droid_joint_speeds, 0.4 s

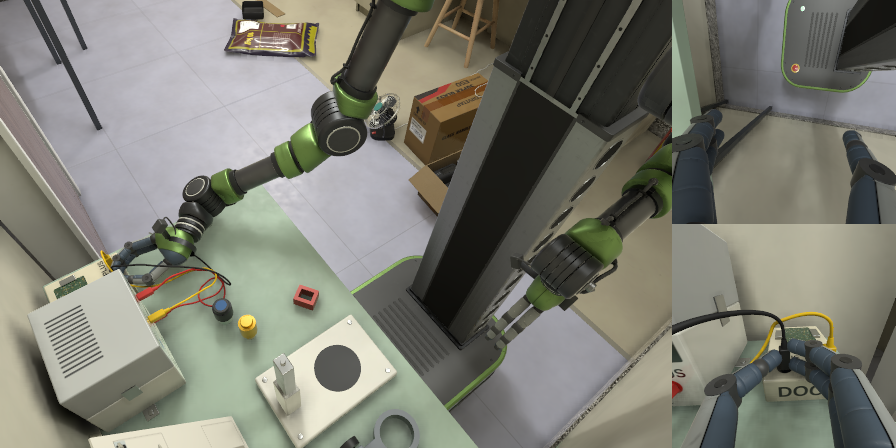R joints 24 11 55 95 -63 -22, 676 -323 56, 99 -2 -11, -1 -100 6, 6, tips 0 -11 145, 12 12 147, -12 12 147. L joints 1 -58 141 0 -112 -1, 93 220 72, 20 0 -98, -98 0 -20, 126, tips 0 75 145, 12 -74 147, -12 -74 147. Torso joints 634. Base. Camera 624 283 873, -38 -46 -81, -81 59 4

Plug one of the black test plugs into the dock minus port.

[0.00, 0.00, 0.00, 0.00, 0.00, 0.00, 0.94, 0.000, -0.055, 0.020, 0.000, 0.045, 0.012, 0.000, 0.045, 0.013, 0.00, 0.00, 0.00, 0.00, 0.00, 0.00, 0.00, 0.000, 0.000, 0.000, 0.000, 0.000, 0.000, 0.000, 0.000, 0.000, 0.000, 0.000, 0.000, 0.000]
